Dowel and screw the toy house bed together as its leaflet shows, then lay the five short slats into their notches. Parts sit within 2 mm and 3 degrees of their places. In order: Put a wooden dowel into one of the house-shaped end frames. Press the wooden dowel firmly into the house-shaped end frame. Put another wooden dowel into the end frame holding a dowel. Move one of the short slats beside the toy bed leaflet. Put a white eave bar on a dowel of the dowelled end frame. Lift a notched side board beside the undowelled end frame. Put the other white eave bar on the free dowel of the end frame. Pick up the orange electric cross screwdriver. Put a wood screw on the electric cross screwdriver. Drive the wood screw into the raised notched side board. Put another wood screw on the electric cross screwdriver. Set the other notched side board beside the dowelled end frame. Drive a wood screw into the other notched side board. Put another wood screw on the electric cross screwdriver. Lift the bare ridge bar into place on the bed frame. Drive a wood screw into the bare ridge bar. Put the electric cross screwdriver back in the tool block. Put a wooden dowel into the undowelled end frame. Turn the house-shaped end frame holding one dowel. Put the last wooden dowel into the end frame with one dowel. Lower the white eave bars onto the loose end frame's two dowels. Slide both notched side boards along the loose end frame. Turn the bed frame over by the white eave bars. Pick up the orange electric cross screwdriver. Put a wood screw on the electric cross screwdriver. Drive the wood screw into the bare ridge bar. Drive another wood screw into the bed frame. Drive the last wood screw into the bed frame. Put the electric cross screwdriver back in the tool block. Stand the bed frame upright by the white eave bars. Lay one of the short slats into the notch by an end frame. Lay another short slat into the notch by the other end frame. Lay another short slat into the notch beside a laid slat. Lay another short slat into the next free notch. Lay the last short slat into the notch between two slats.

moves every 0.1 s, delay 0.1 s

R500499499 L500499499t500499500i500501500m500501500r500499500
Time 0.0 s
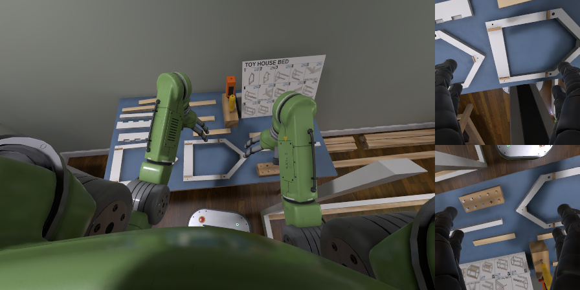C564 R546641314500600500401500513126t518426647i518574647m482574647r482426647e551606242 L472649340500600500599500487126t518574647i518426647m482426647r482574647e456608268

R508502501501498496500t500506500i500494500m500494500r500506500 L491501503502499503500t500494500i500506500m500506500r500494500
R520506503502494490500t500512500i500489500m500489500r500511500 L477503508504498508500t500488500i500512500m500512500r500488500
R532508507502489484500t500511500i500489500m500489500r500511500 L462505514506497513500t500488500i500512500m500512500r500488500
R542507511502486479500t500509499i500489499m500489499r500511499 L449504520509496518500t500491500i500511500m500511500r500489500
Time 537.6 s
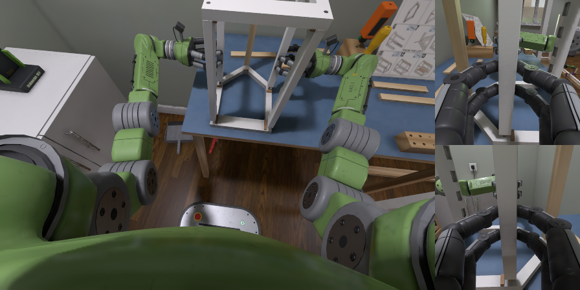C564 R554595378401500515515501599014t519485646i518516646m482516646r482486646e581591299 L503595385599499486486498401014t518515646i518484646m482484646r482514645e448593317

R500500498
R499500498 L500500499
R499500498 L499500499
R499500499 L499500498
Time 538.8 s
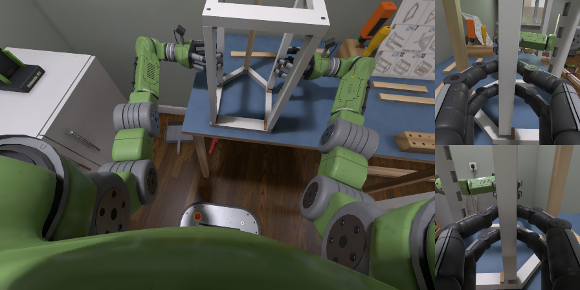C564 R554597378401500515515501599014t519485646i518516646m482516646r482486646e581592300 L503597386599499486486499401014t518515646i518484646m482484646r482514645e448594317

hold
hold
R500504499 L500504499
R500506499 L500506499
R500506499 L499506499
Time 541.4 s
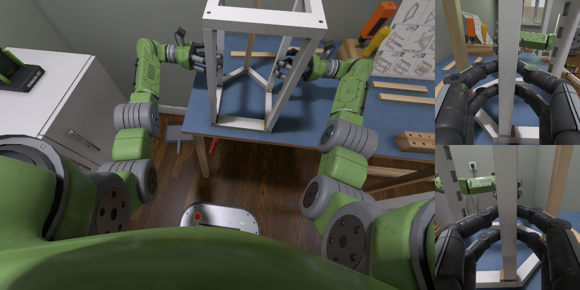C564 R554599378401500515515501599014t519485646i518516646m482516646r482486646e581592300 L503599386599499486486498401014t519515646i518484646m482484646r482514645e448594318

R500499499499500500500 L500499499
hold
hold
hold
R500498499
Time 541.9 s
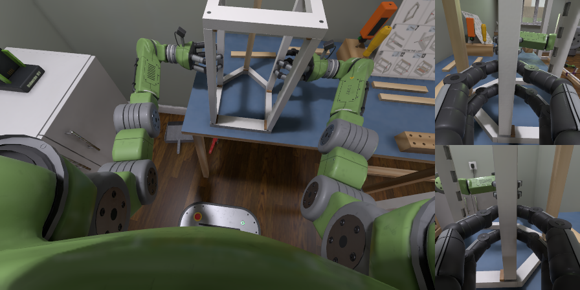C564 R554598378401500515515501599014t519485646i518516646m482516646r482486646e581592300 L503598385599499486486498401014t519515646i518484646m482484646r482514645e448594317

L500498499
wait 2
R499499498500500500500t500535478i500452464m500452466r500545466 L500499498500500500500t500465478i500548465m500547467r500455467
Rt500516493i500476490m500476490r500522490 Lt500484493i500524490m500523490r500478490
Rt500499500i500499500m500500501r500500501 Lt500501500i500501500m500500501r500500501
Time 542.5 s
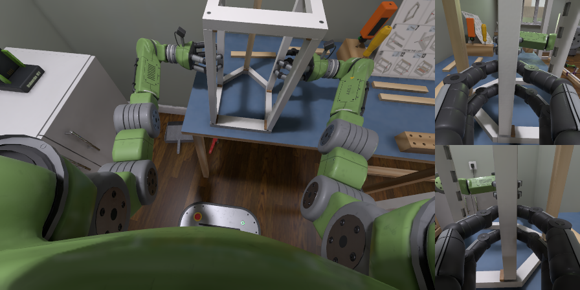C564 R554598378401500515515501599015t519485646i518516646m482516646r482486646e581592299 L503598385599499486486499401015t518515646i518484646m482484646r482514645e448594317

Rt500499500i500501500m500501500r500499500 Lt500501500i500499500m500499500r500501500
Rt500499500i500501500m500501500r500499500 L500499498t500501500i500499500m500499500r500501500
Rt500499499i500501499m500501499r500499499 Lt500501499i500499499m500499499r500501499
Rt500496499i500504499m500503499r500496499 Lt500504499i500496499m500497499r500504499
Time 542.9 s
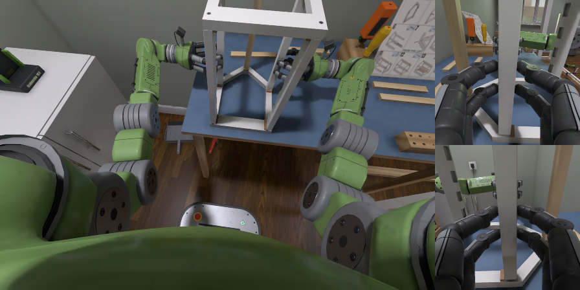C564 R554598378401500515515501599020t519482646i518519647m482519647r482483646e581592299 L503598385599500486486498401021t518518646i518481647m482480647r482517646e448594317

Rt500489500i500511499m500510499r500488500 Lt500511500i500490500m500490500r500511500
Rm500510500 Lt500509501i500489500m500489500
Rt500494501i500507500m500506501r500493501 Li500493500m500494500
Ri500502500 Li500498500m500498500
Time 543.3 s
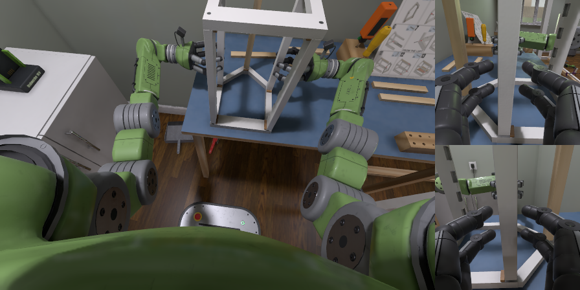C564 R554598378401500515515501599040t519472646i518528646m482528646r482473646e581592300 L503598385599499486486498401040t518527646i518472647m482471646r482527646e448594317

Lt500501500
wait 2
R514501496t500495500i500504500m500504500r500495500 L485501501t500505500i500496500m500496500r500505500
R529502494499501500500t500490500i500509500m500510500r500490500 L471501502t500510500i500490500m500490500r500511500
R536502492494505501500t500490500i500510500m500510500r500490500e517500494 L469494501501501497500t500510500i500490500e485496509
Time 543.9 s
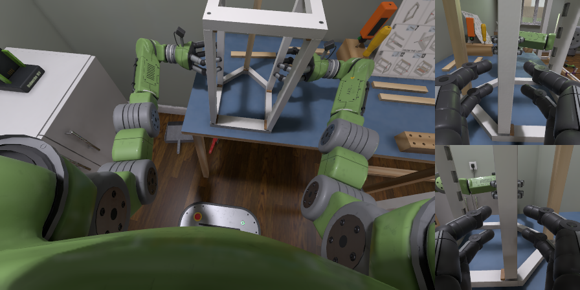C564 R559599377401500515515502599044t519470647i518530646m482529647r482471647e585591300 L499599386599499486486498401044t518530646i518470647m482470646r482530646e445593318

R536500491489511502500i500507500 L475488496502502494500e488500505
R530498489485514503500 L481494481502499496500e493517484
R523497487484515504500e498517471 L486505464501496499500e498533460
R521497483484516504500r500499500 L487512453500494500500
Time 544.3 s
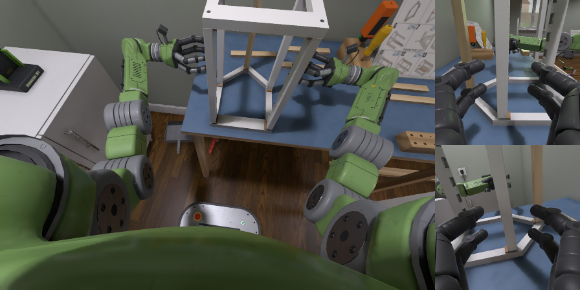C564 R571599374404501528528517595060t519462647i518538646m482538647r482463647e587593292 L490596383599495486486501401060t518538646i518462647m482462646r482538646e442596315

R526496479482518505500 L486514448500493501500
R530496473481519505500 L485515446500494502500
R531497467483517504500 L485515444499495502500
R519500461491511502500 L489512446499495502500
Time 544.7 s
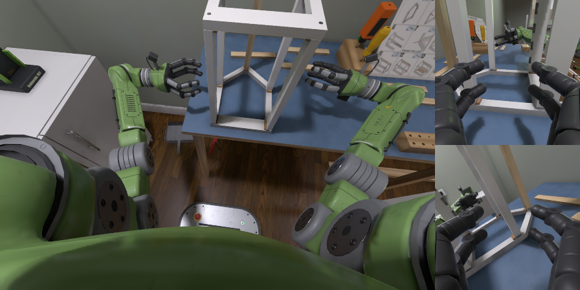C564 R585598365417507555552545573060t519462647i518538646m482538647r482462647e584602273 L483603360600498498498500400061t518539646i518462647m482462646r482538646e443613284

R494507457501501499500 L497508451500495502500
R475513454509494497500 L508504464500496502500
R469514452514491496500 L519502483
R468514453517488495500 L521501496500500500500
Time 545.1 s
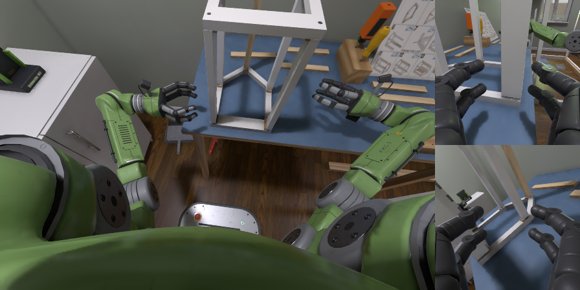C564 R582601347418507557554542573061t519462647i518538646m482538647r482462647e573609260 L483606343600501507507500400061t518539646i518462647m482462646r482538646e449616267

R466514458520486493500
R465511468522485493500 L503500499
R464507484521485493500
R465504498517488495500
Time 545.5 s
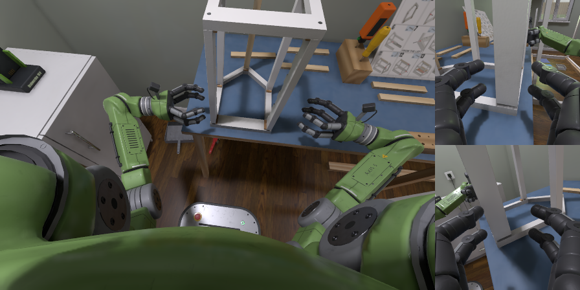C564 R567606330410501544543514589061t519462647i518538646m482538647r482462647e565612253 L488606343600501507507500400061t518539646i518462647m482462646r482538646e450617266

R468502506510493497500
R477501506504497499500
R488500503 L499499499
hold
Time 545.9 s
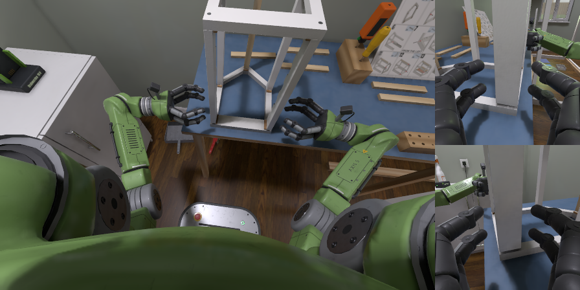C564 R556607332407500536536501593061t519462647i518538646m482538647r482462647e562614253 L488607342600501507507500400061t518539646i518462647m482462646r482538646e450617266

hold
hold
R493498503501499500500 L509498500
R486497506e497497501 L518497500e502502499
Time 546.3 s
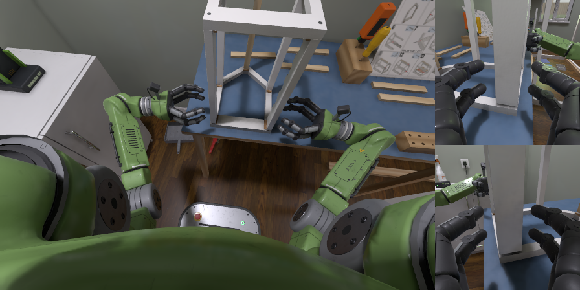C564 R555607333406499535535501594061t519462647i518538646m482538647r482462647e562614253 L488606343600501507507500400061t518539646i518462647m482462646r482538646e450617266

R484497506 L519497500e503501497
R487499504 L515498500e503500498
R493500502 L508500499e501500499
L503500499
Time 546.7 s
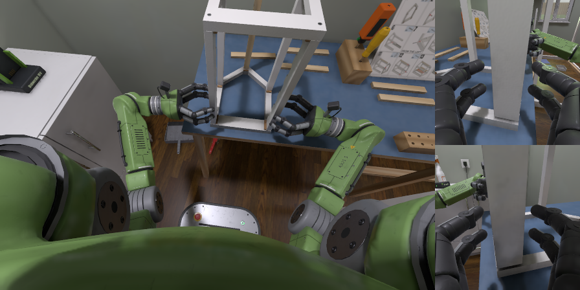C564 R549607335406499534534500594061t519462647i518538646m482538647r482462647e561613253 L496606343600501506506500400061t518539646i518462647m482462646r482538646e451617265

hold
R500499499t500503500i500497500m500497500r500503500 Lt500497500i500503500m500503500r500497500
Rt500508500i500492500m500492500r500508500 Lt500492500i500508500m500508500r500492500
Rt500512500i500488500m500488500r500512500 Lt500488500i500512500m500512500r500488500
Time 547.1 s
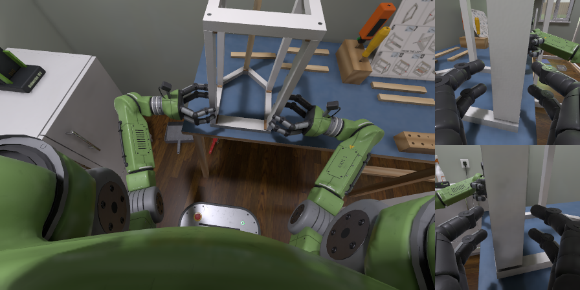C564 R549607335406499535535500594058t519463647i518537646m482537647r482463647e560614253 L496606343600501507507500400059t518537646i518463647m482463646r482537646e451618265

Rt500512500i500488500m500488500r500512500 Lt500488500i500512500m500512500r500488500
Rt500503499i500497499m500496499r500504499 Lt500499500i500502500m500501500r500499500
Rt500510496i500486496m500484495r500515495 Lt500493498i500512497m500511498r500490498
Rt500520492i500471489m500470488r500529489 Lt500482494i500527491m500526491r500475492
Rt500527490i500462484m500462483r500537484 Lt500472489i500539483m500538483r500462484
Li500537483
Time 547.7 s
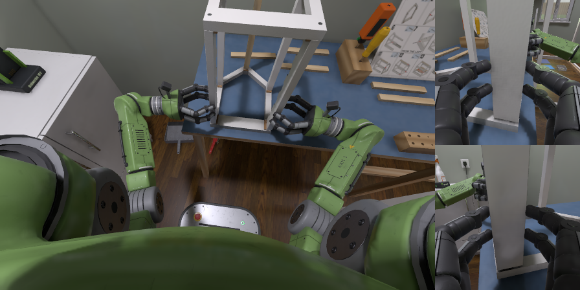C564 R549607335406499534534500594040t519472646i518528646m482528646r482472646e561614253 L496606343600501507507500400040t518528646i518472646m482472646r482528646e451618265

Ri500464485 Lm500536485
Li500536484m500533487r500464484
Lt500477491m500532486
hold
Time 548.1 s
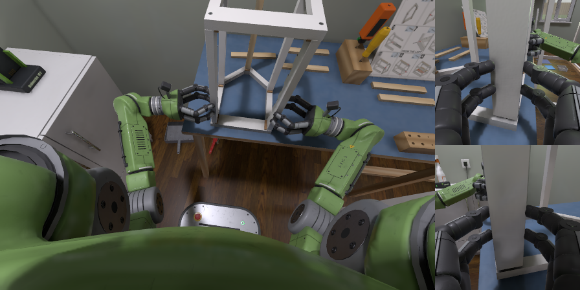C564 R549607335406499534534500594039t519472646i518528646m482528646r482472646e561614253 L496606343600501508508500400033t518525645i518476645m482476645r482525646e451618264

Li500532486m500532486r500467485
Lt500485495i500523492m500522492r500477491
Lt500500499i500504499m500503499r500496498
Lt500510501i500489501m500489501r500510501
Lt500512501i500487501m500486501r500513501
Lt500512501i500485501m500484501r500514501
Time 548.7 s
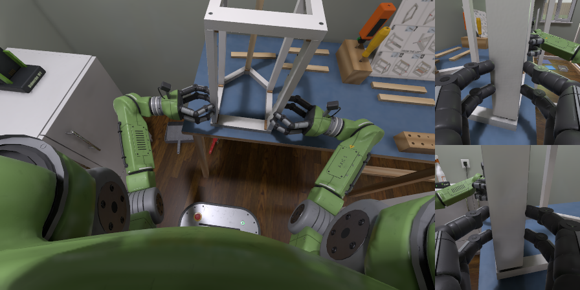C564 R549607335406499534534500594039t519472646i518528646m482528646r482472646e561614253 L496606343600501508508500400041t518530646i518473645m482473645r482528646e451618265

Lt500505501i500488501m500490501r500507501
Lt500501500i500497500m500498500r500501500
Lt500499500i500501500m500502500
Li500503500
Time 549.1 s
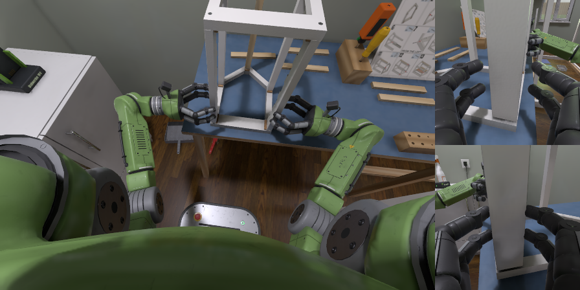C564 R549607335406499534534500594039t519472646i518528646m482528646r482472646e561614253 L496606343600501507507500400060t518537647i518461646m482462646r482537647e451618265

L500499499500501500500
L501499500500505500500
L502499502500509500500
L503500502500511500500
L503500502500511500500
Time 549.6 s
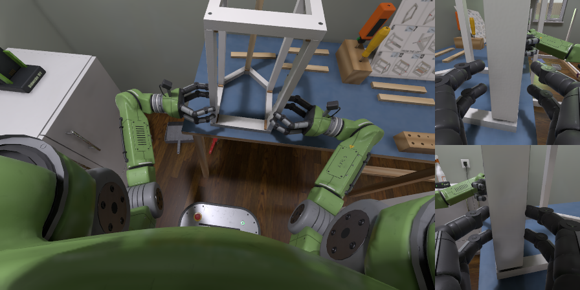C564 R549607335406499534534500594039t519472646i518528646m482528646r482472646e561614253 L497606343600501497497500400059t518537646i518463646m482463646r482537647e450617272

L503499501500509500500
L502499500501506500500
hold
L500500499500501500500
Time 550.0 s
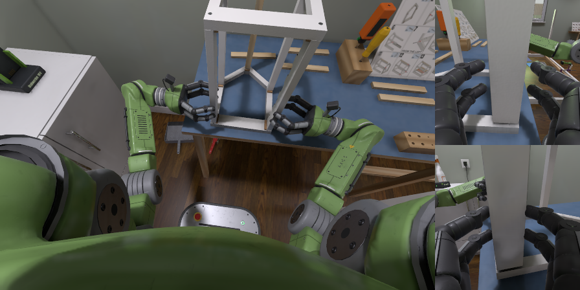C564 R549607335406499534534500594039t519472646i518528646m482528646r482472646e561614253 L498606344599501486486500401059t518537646i518463646m482463646r482537647e449615277

hold
Lt500495500i500505500m500505500r500494500
Lt500489500i500511500m500511500r500489500
Lt500488500i500512500m500512500r500488500
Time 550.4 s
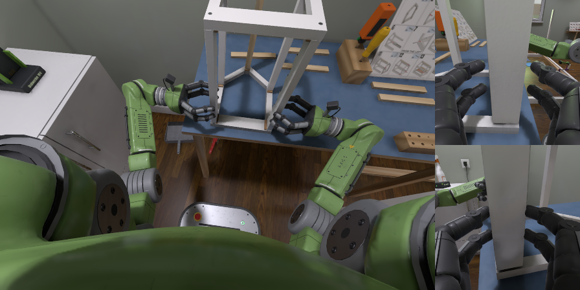C564 R549607335406499534534500594039t519472646i518528646m482528646r482472646e561614253 L498606344599501485485500401057t518536647i518463646m482463646r482536647e449615278

Lt500492500i500508500m500508500r500493500
Lt500493498i500510497m500511497r500489497
Lt500483494i500524492m500526491r500475491
Lt500474489i500537484m500539483r500462483
L500499500t500474489m500539483r500463483
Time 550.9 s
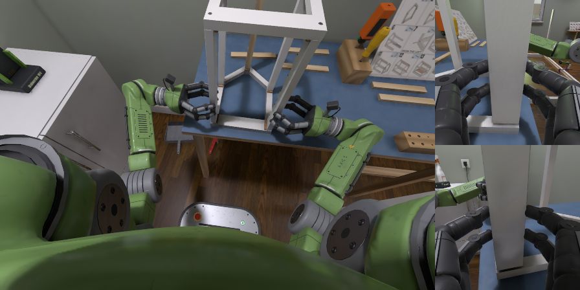C564 R549607335406499534534500594039t519472646i518528646m482528646r482472646e561614253 L498606344599501485485500401038t518527646i518473646m482471646r482527646e449615278

Li500533485
hold
hold
R501499499 L497499500
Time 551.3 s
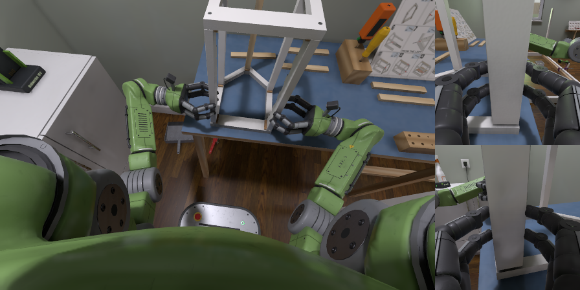C564 R549607335406499534534500594039t519472646i518528646m482528646r482472646e561614253 L498606344599501484484501401034t518526646i518476646m482472646r482526646e449615278

R502498499 L496499500
R502498499 L495499500
R503499499 L494499500
hold
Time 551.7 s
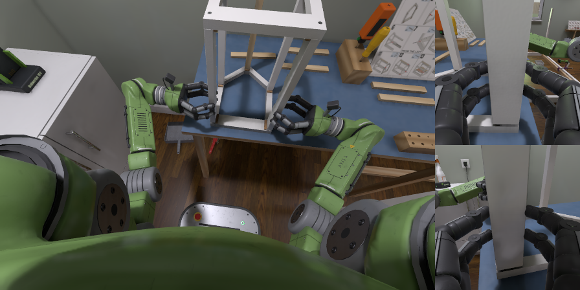C564 R549606335406499534534500594039t519472646i518528646m482528646r482472646e561613253 L497606344599502484484500401034t518526646i518476646m482472646r482526646e449615278

hold
hold
R502501498 L496502500
R502504498 L496504500
R502505499 L496506500
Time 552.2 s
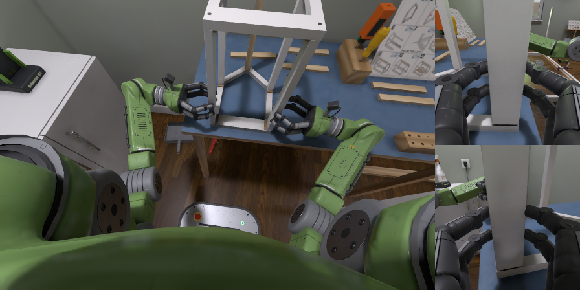C564 R549607335406499534534500594039t519472646i518528646m482528646r482473646e561614253 L497606344599502484484501401034t518526646i518476646m482472646r482526646e449615278

R502506499 L496507500
R502507499 L496508500
R502508499 L497508500
R501507499 L498507500
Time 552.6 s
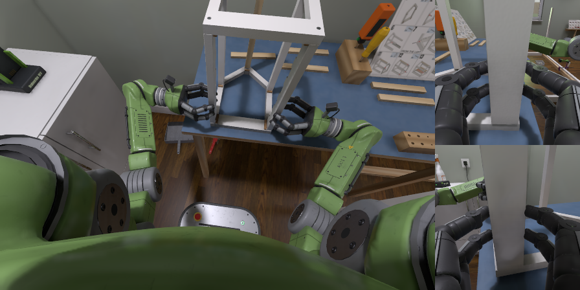C564 R549608336406498534534499594039t519472646i518528646m482528646r482473646e561614254 L497608344599501484484502401034t518526646i518476646m482471646r482525646e449616279

R500506498 L499506500
L499506500
R500505499
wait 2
R500504499 L499504500
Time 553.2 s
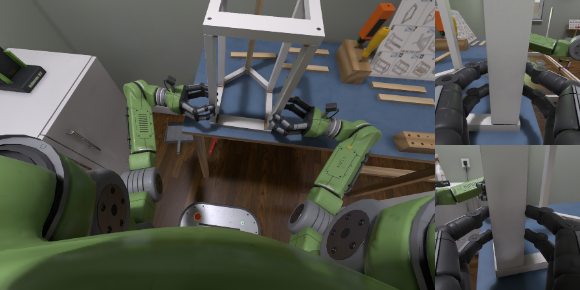C564 R549608336406498534534499594039t519472646i518528646m482528646r482473646e561614254 L498608344599501484484502401034t519526646i518476646m482471646r482525646e449616279

R500502499 L499503500
R500502499 L499502499
R500501499 L500501499
hold
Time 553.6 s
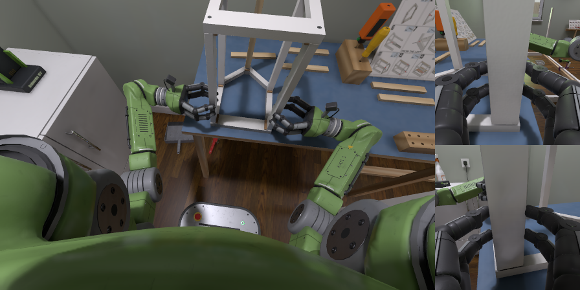C564 R549608336406499534534499594039t519472646i518528646m482528646r482473646e561614254 L498607344599501485484502401033t519525645i518476646m482471646r482525645e449615279

Lt500476491m500538484r500465485
hold
hold
R500500499500500500500 L500500499500500500500
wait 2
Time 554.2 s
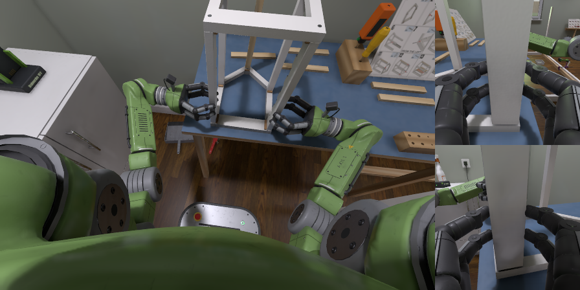C564 R549607335406499534534499594039t519472646i518528646m482528646r482473646e561614254 L498607344599502484484502401033t519525645i518476646m482471646r482525646e449615279

hold
R500499499500500500500 L500499499500500500500
hold
hold
hold
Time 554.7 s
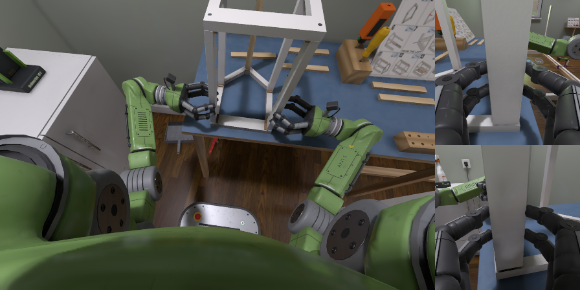C564 R549607335406499534534499594039t519472646i518528646m482528646r482473646e561614253 L498606344599503483483502401033t519525645i518477646m482471646r482526646e449615279

L500499499500500500500
hold
hold
hold
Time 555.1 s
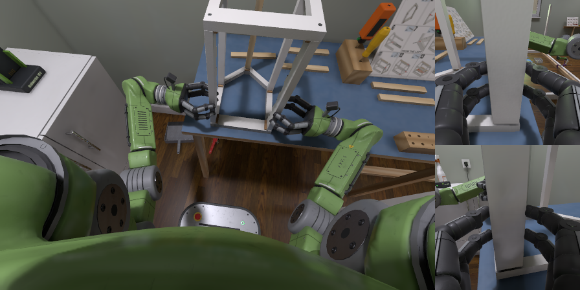C564 R549607335406499534534499594041t519472646i518528646m482528646r482472646e561614253 L498606343598504482482502402034t519526645i518476646m482471646r482526646e449615279

Rt500521493i500470488m500470489r500529489 Lt500481493i500525489m500531489r500471489
Rt500508498i500488497m500488497r500512497 Lt500493498i500510497m500513497r500488497
Rt500499500i500500501m500500501r500500501 Lt500501500i500500501m500500501r500500501
Rt500499500i500501500m500501500r500499500 Lt500501500i500499500m500499500r500501500
Rt500499500i500501500m500502500r500499500 Lt500502500i500499500m500499500r500501500
Rt500498500i500502500r500499500 Lt500502500i500499499m500499500r500502499
Rt500495500i500505500m500505500r500495500 L500500499t500505500i500495499m500496500r500505499
Rt500491500i500509500m500508500r500491500 Lt500510501i500486500m500490500r500511500
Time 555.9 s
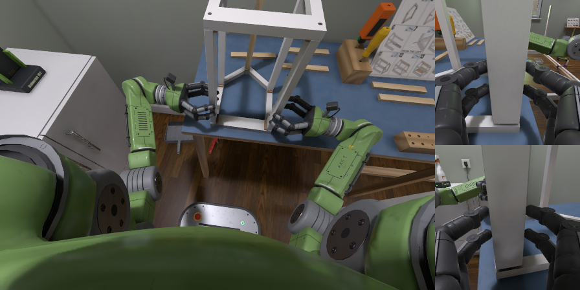C564 R549607335406499534534499594046t519469646i518531646m482531646r482469646e561614253 L498606343598503483483502401039t519529646i518474646m482469646r482529646e449615279

Rt500493500i500507500 Li500485500m500492501r500509501
Rr500495500 Li500491501m500496501
Li500498500
R500499499 Lm500501500
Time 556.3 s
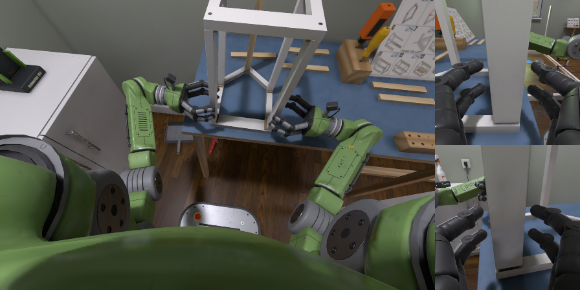C564 R549607335406499534534499594061t519461646i518538646m482538646r482461646e561614253 L498606343599503483483502401062t519538647i518461647m482461647r482538647e449615279

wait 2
R500501499500497500500 L499502500499499499500
R499503500499495500500 L498504501498498498500
R499502500499495500500
R499500500500495500500 L499500500
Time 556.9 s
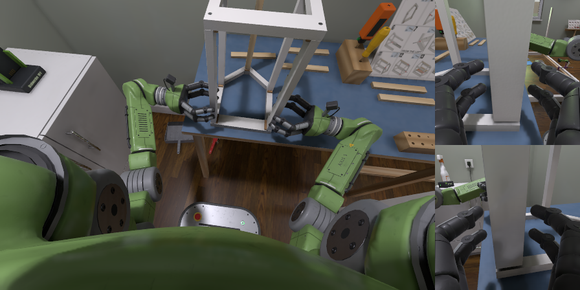C564 R549608335404499530530500596061t519461646i518538646m482538646r482461646e562613256 L497607344599501485485500401061t519538647i518461646m482462647r482538647e449615278

L499499499500499500500
hold
hold
Rt500503500i500497500m500497500r500503500 Lt500497500i500503500m500503500r500497500
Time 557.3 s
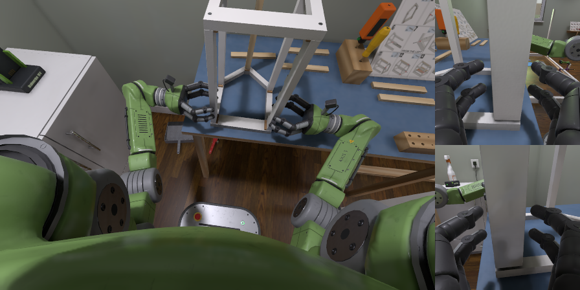C564 R549608335404499526526500597061t519461646i518538646m482538646r482461646e563613257 L497607344599501486486500401061t519538647i518461646m482462647r482538647e449616278

Rt500508500i500492500m500492500r500508500 Lt500492500i500508500m500508500r500492500
Rt500512500i500488500m500488500r500512500 Lt500488500i500512500m500512500r500488500
Rt500511500i500488500m500488500r500512500 Lt500488500i500512500m500512500r500488500
Rt500502500i500496500m500496500r500504500 Lt500499500i500502500m500502500r500498500
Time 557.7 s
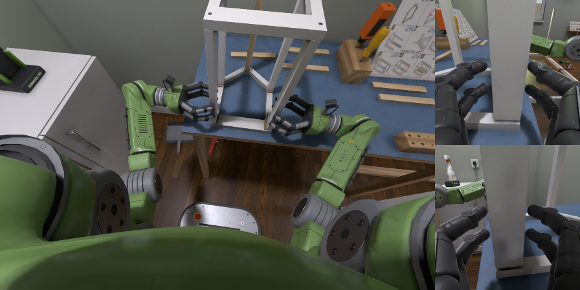C564 R549608335404499526526500596044t519470646i518530646m482530646r482470647e563613257 L497607344599501486486500401044t519530647i518469647m482470647r482530647e449616278

Rt500511497i500483495m500483495r500517495 Lt500489497i500515496m500516495r500484495
Rt500523491i500467486m500467486r500533486 Lt500477491i500531487m500533486r500467486
Rt500531487i500457479m500457479r500543479 Lt500468486i500541479m500543478r500457478
Ri500459480r500541480 Li500539480
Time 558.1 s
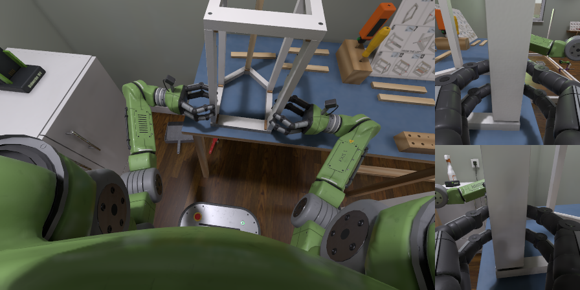C564 R548608335403499526526500597036t519474645i518525646m482526645r482474645e563613257 L497607344599501485485500401036t519527646i518474646m482473646r482527646e449616278

Ri500461480m500460480r500539481 Lt500471487i500538481r500460480
Rt499527489 Lr500460481
Rm500463481r500537483 Lt499472488m500541480r500461481
hold
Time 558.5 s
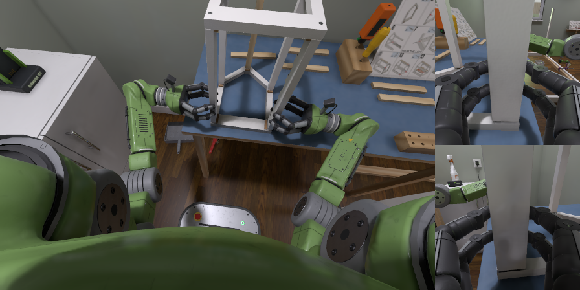C564 R548608335403499524524501597032t519475644i518524645m482524645r482476644e563613258 L498607344599502485485500401035t519526645i518475646m482472646r482526645e449615278

hold
R504498499 L496498500
R505497498 L495498500
R506497498 L494498500
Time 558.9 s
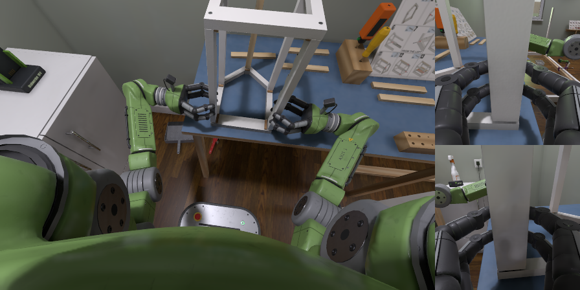C564 R548608335403499523523501597032t519475644i518523645m482524645r482476644e564613258 L497607344599502485485500401035t518526645i518475646m482472646r482526645e449615278

R507498498 L494499500
R506500499 L494500500
R506501499 L495502499
R506503498 L495504499
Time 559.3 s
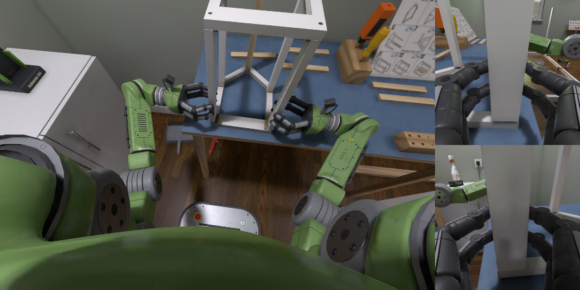C564 R548608335403499523523501597032t519475644i518523645m482523645r482476644e564613258 L497608344599502485485500401035t518526645i518475646m482472646r482526645e449615278

R506505498 L495506500
R505505499 L495506500
R505505499 L495506500i500538480m500543479r500462482
R505505499 L497505500m500542480
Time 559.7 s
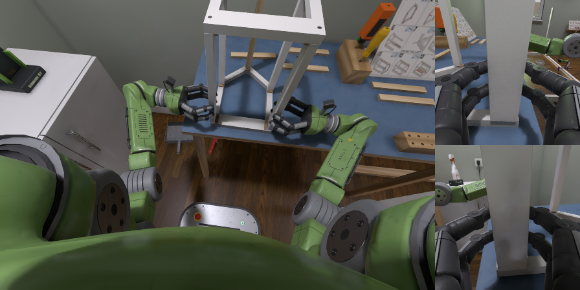C564 R548610335403499523523500597031t519476644i518523645m482524645r482477644e564613259 L497609344599501484484500401034t518525645i518475646m482472646r482524645e449616279

R504504499 L498504500t500474489i500539479r500465483
Rm500463481r500535484 L498503500
R503504498 L498503500
hold
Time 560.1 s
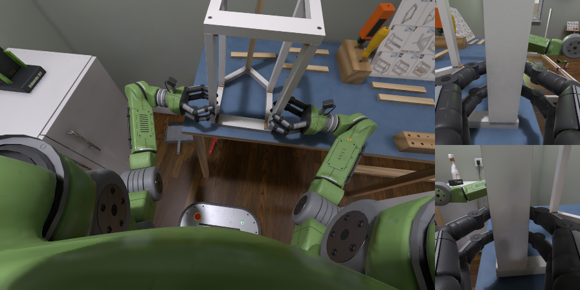C564 R548609336403499523523499597031t519476644i518523645m482524645r482477644e564613259 L498609344599501483483500401032t519524645i518476645m482475646r482523644e449616279

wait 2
R504505499 L497502500
R503505499 L498502500
L498501501
R502506499 L498501501
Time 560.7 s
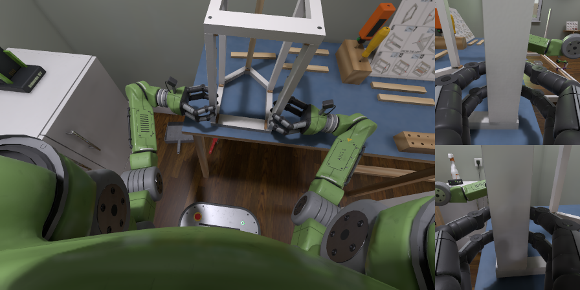C564 R548609336403499523523499597031t518476644i518523645m482524645r482477644e564613259 L498609344599501483483500401032t519524644i518476645m482475645r482523644e449616279

L498501500
R503506498
hold
hold
